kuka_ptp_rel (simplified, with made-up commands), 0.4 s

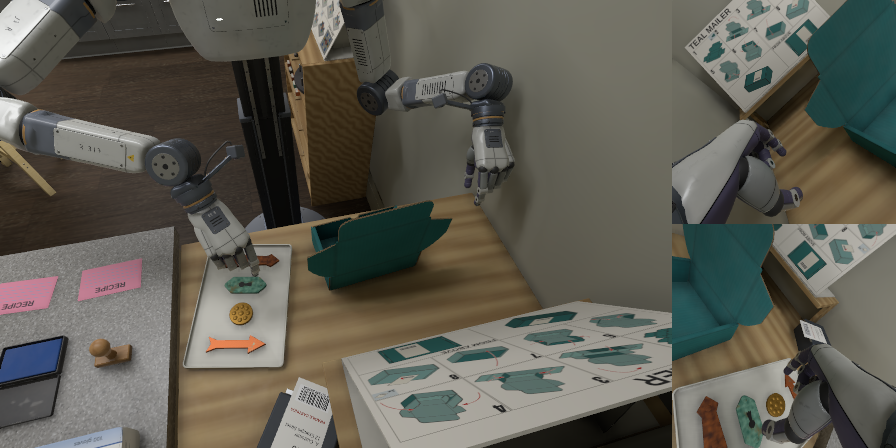R joints 64 45 -92 113 33 -52 57, 508 -96 135, 3 3 -100, 88 47 4, 46, tips 15 5 124, 15 88 125, 6 44 74, -10 40 66, -21 39 60. L joints 1 13 35 115 41 -82 -32, 469 412 166, 20 -4 -98, -96 18 -21, 30, tips 15 -16 124, 15 -78 125, 6 -43 75, -10 -41 66, -21 -39 59. Torso joints 885. Base. Camera 899 -7 747, -57 15 -81, 23 97 2

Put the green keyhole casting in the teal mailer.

R: PTP_REL {A1 -1.81, A2 1.71, A3 3.14, A4 0.84, A5 -2.60, A6 -10.23, A7 12.00}
R: GRIP(45.5)
L: PTP_REL {A1 -0.03, A2 -0.02, A3 -0.01, A4 -0.03, A5 -0.01, A6 0.07, A7 -0.04}
